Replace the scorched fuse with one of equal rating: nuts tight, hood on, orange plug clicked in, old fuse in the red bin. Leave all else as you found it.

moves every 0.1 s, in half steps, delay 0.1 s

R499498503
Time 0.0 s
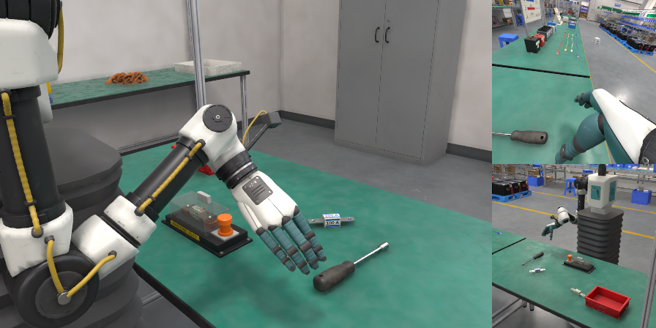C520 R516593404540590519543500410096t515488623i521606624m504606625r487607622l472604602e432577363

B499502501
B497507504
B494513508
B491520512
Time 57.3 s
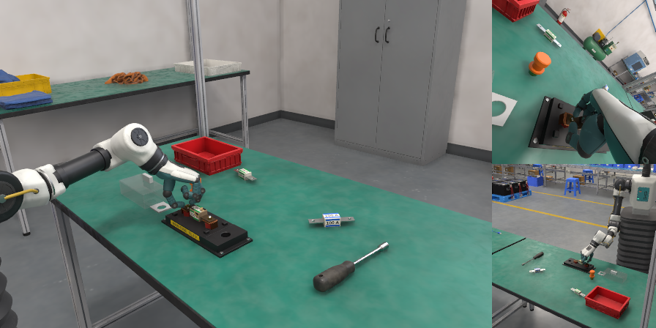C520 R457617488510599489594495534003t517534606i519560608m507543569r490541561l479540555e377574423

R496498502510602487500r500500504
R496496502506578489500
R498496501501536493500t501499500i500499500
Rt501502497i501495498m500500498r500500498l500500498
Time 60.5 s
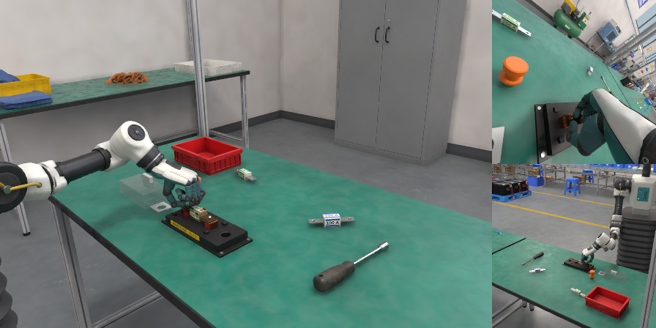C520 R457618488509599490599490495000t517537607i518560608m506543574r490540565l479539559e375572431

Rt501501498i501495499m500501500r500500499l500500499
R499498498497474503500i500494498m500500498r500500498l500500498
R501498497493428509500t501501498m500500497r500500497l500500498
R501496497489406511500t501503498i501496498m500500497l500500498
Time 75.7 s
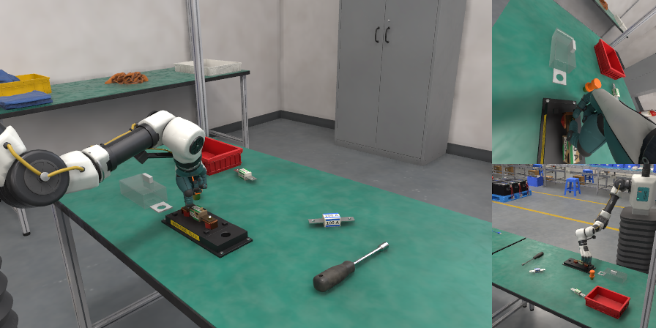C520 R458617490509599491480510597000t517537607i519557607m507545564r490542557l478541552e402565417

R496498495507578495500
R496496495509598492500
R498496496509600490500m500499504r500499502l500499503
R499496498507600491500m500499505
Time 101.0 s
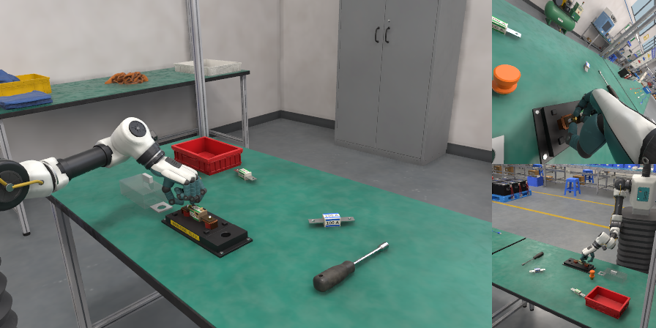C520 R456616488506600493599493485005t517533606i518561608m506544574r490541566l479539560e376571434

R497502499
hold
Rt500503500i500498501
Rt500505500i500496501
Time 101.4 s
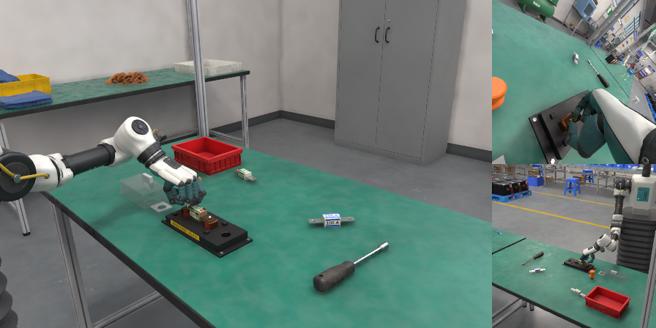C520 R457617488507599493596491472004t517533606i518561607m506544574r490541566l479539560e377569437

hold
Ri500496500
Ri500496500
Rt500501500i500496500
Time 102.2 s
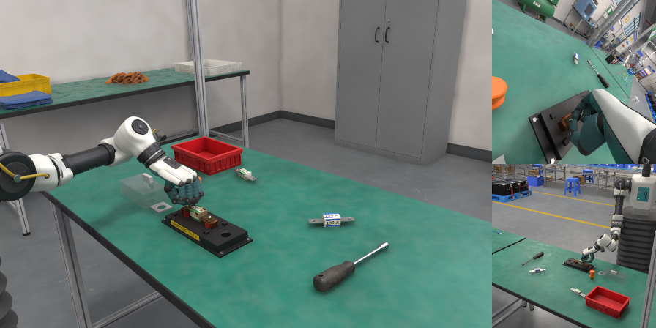C520 R457617488507599492596491472000t517539606i519553607m506544574r490541566l479539560e377569437

R499500498494420507500t500501498i500498499m500500499r500500499l500500499
R501500497492400508500t501503497i501496498m500500497r500500497l500500497
R501500497492398508500t501505498l501500497
R500498500494400507500m500500497r500500497
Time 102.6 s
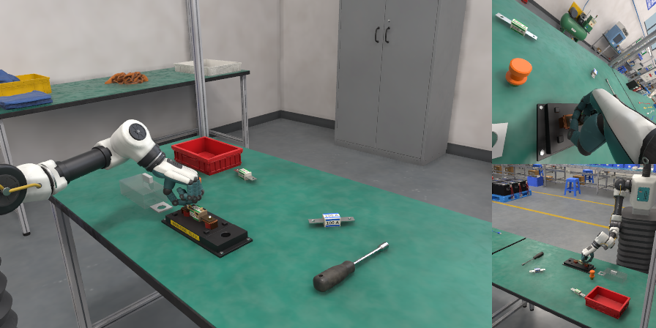C520 R457617488507599492598495520000t517540605i519552606m506544573r490540565l479539558e376573427

R499500503495398509500m500500497r500500497l501501497
R499500503493398509500m500500497
R499500503492398508500t500502499i500498500m500500497r500500497l500500498
R499500503494398507500t501503499i500497500m500500497r500500497l500500498
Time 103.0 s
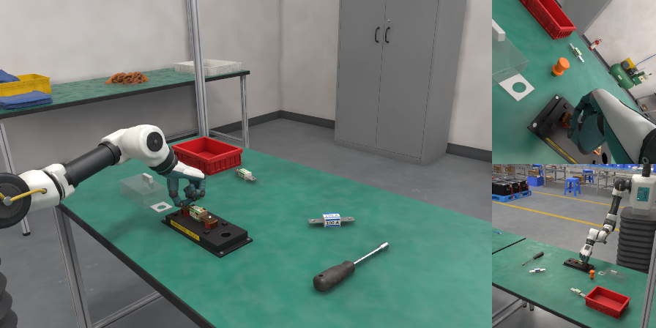C520 R457617489507599492558503581000t517541606i520552606m506544569r490540561l479540555e386573415

R499500503493396509500t501502499m500500497r500501498l500501499
R499500503495406509500l500501499
R498498501498442505500
R497496499499478503500t500504498r500501499
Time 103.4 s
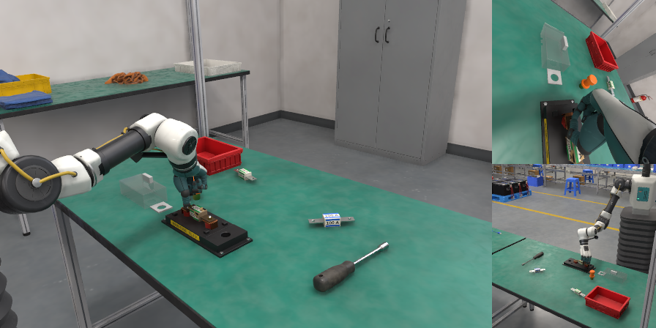C520 R457617489508599492488509599000t518540606i519551607m506544566r490541559l479540553e401566416

R497492499
R497486499
R497484499t501505498i501497498m500501499l500501500
R497486499m500501498r500501498l500501499
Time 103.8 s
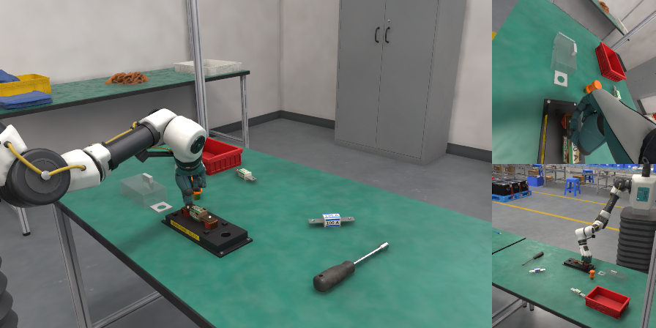C520 R457616489507599492479509597000t517540606i519551607m506544565r490542558l479541553e403565417

R498490501
hold
Rm500500499l500500499
Rt500502499i499499499
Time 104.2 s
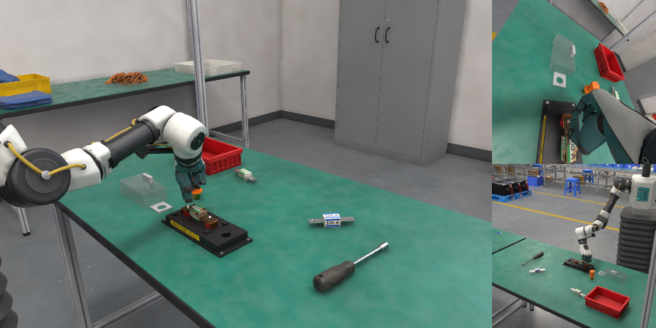C520 R457614489507599492479509597000t517541606i520551607m506545564r490543557l478541552e403565417

Ri500499500m500500501r499500500l500500501
R497500499t500499500i499502500m500499504r500499502l501499502
R497502499502510499500t500495500i499506500r500499504l501498505
R497502499503548497500t500492501i499508500m500499508r500499505l501498507
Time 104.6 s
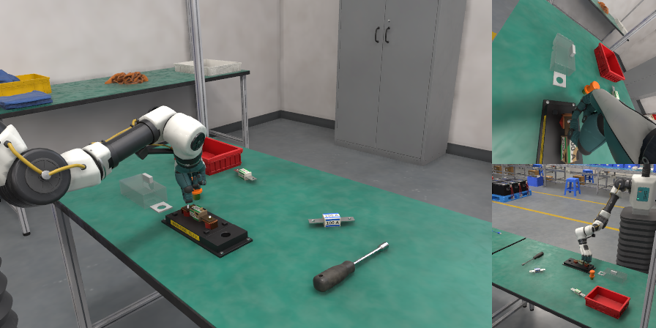C520 R457614489507599492480509597000t517540606i519553607m506544566r490542558l478541553e403565417

R498500496506586493500t500494500r500499504
R496498495507602491500m500500505l500500504
R496496495509606490500r500500502
R495496498509604490500m500500502r500500502
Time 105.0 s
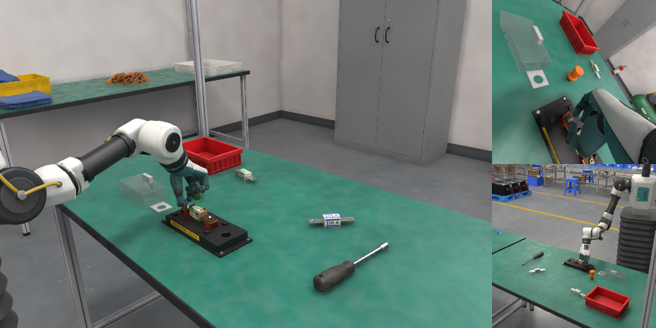C520 R457615489506599492540505591003t517533606i518561608m506543573r490541563l479539559e393571413

R496498500507602491500r500500502
R498500501505600491500r500500502
R498498501505600491500
R496498500504600490500r500499501
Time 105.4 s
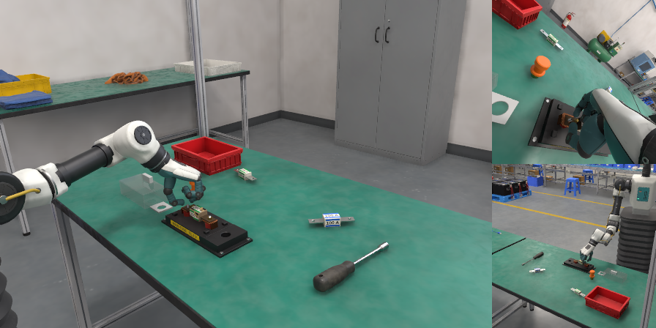C520 R457616488506600493593497538004t517533606i518561608m506543574r490541565l479539560e379574421

R494498501506606489500
R494500502505584491500
R496502502502542495500
R497502499499512498500
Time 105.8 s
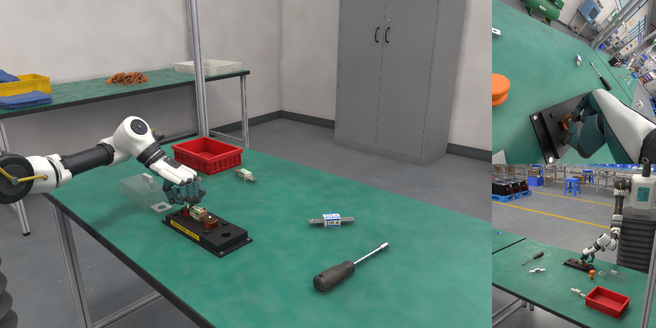C520 R456616488507600493596491474004t517533606i518561608m506543574r490540566l479539560e377570436

hold
R497498499
Rt500504501i500497501
hold
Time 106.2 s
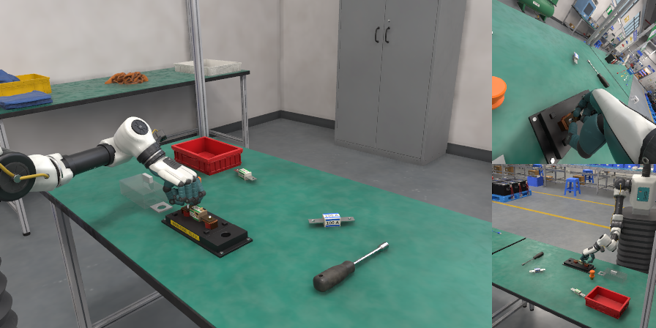C520 R456617488507599492595491472003t517533606i518560607m506543574r490540566l479539560e377569437

Rt500504500i500496500
Ri500496500
Ri500496500
Rt500501500i500497501
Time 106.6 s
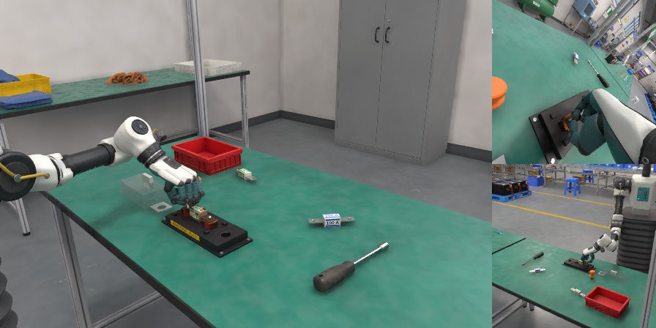C520 R456617488507599492595491472000t517538606i519555607m506543574r490540566l479539560e377569437

Rt500503500i500502501
Rt500504500
R497500499500492500500t500504500
R500500500497454503500t501500499i500499500l500500499
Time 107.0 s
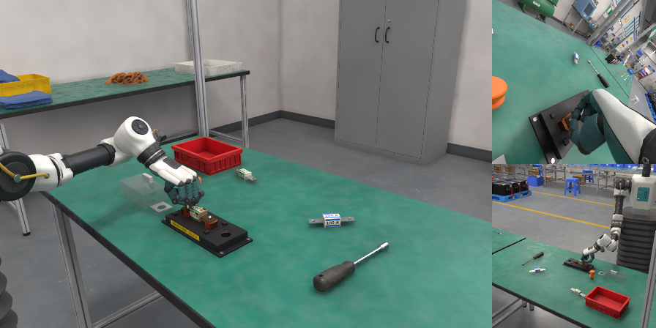C520 R456617488507599492596491473000t517541607i519555607m506543574r490540566l479539560e377569437

R502500499492414508500t501502498i500496499m500500497r500501498l500500498
R501498497492398508500t501503497i501495498r500500497l501500497
R501498497494398507500m500500497r500500497
R502498499494398507500m500500497r500500497l501501497
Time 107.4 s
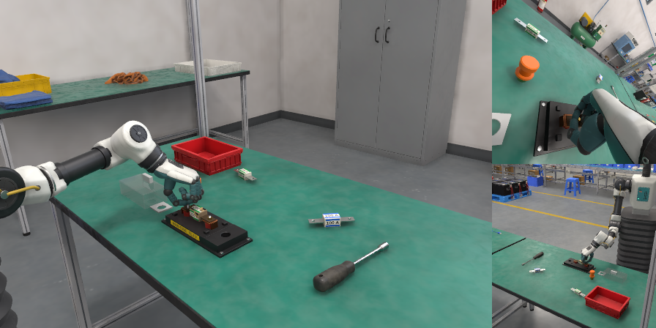C520 R457617488507599492595496532000t518541606i520553606m507543572r490540564l479539558e376573426

R501498502492400508500i500498500m500500497r500500497
R500498504492398508500t500502499m500500497r500500497l500500498
R498500505495398509500m500500497r500500497l500500498
R497500503495396509500m500500497l500500498
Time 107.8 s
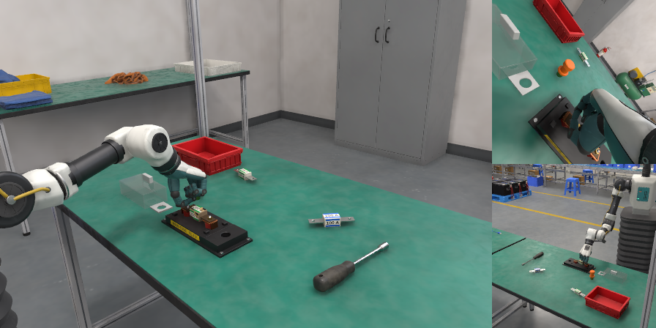C520 R457617489508599491547504588000t518541605i520552606m507543568r490540560l479540555e386573415

R499500503493396509500m500501498r500501498l500501498
R499498503495412509500
R499496503498452505500r499502500
R498494501
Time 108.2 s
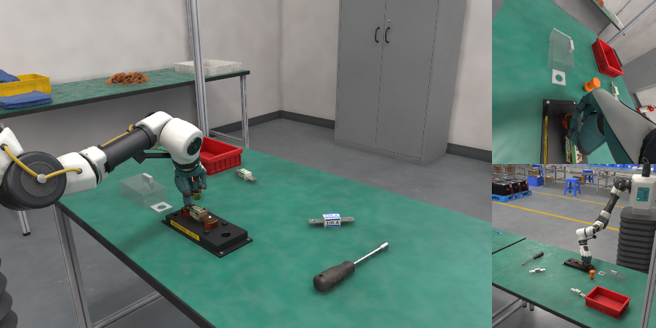C520 R457617489507599492482509598000t518540605i520552606m507544565r490541558l479541552e402566416

R498488501
R498484501
R497484499t500503498i500498499r500500499
R497486499t500504498i500497499m500500499r500501498
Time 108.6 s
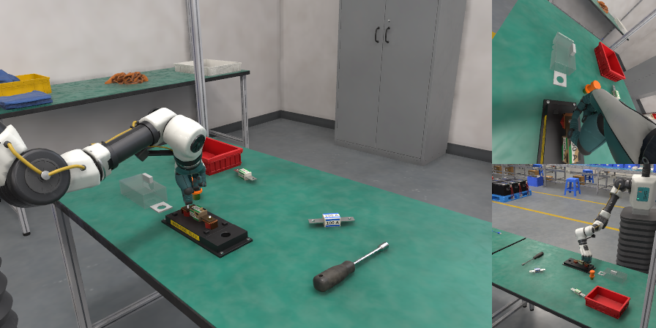C520 R457615490507599492479509597000t518541605i519552606m507544565r490542558l479541552e403565417

Rm500501498l500501499
hold
Rr500500499
Rt500503499i500498499m500500499l500500499
Rt500501500i500499500
R497500499t501498500i500503500m500500502r500499502l501499502
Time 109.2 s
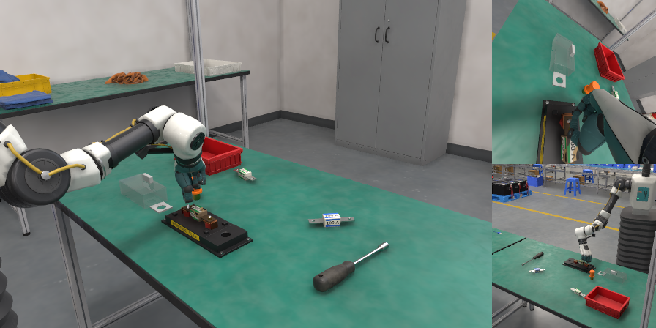C520 R457614489507599492479509597000t517541606i519552607m507545563r490543556l478542551e403565417

R497502499502512499500t500494501i499507501m500499507r500499504l501499503
R497502499503544497500t500493501i499508501r500499505l501498507
R497500499504570494500r500499504l500499504
R497498497506580493500t500498500m500500502r500500502
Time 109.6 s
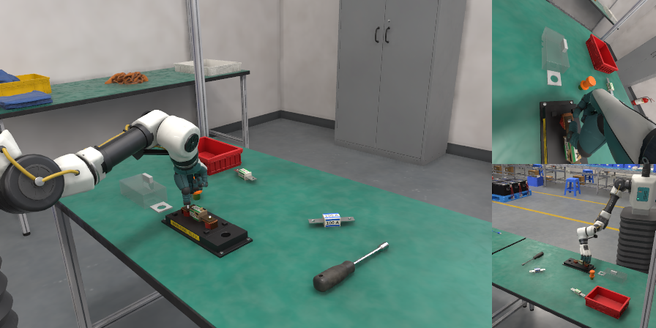C520 R458615489507599492501508600002t517535607i518559608m507544569r490541561l479540556e401566415

R497498497508582492500m500500502r500500502l500500502
R497498497505584491500r500500502
R497498499505582491500m499500502r500500502
R497500499505582491500m499500502r500500502l500500501
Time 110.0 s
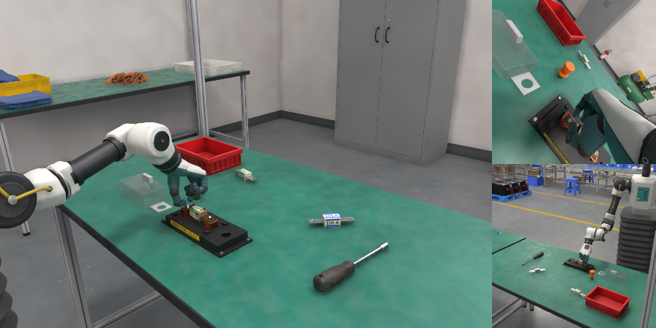C520 R457615489506600492559502581004t517534607i518561608m507544571r490541564l478540558e388572414

R495500498505582491500m500500502
R496498500505582491500r500499501
R496500500504570494500m500500501r500499501l501499501
R498502501501538497500
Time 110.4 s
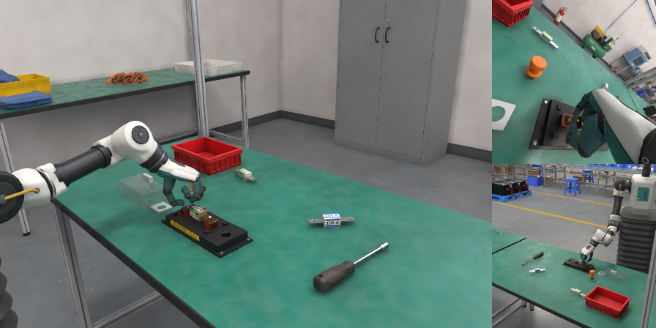C520 R457616488507600493594496533004t517534607i518561608m506544573r490541566l478540559e377574423

R498504501499512498500
hold
R497498499
hold
